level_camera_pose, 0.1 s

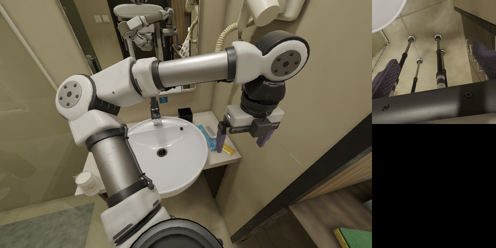R 148 291 239, 0 100 0, 99 0 16, 110. Base. Camera 649, 0 67 74, 100 0 0
R537573310500600500599500516110 B500500500

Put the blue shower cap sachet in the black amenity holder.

B543489516
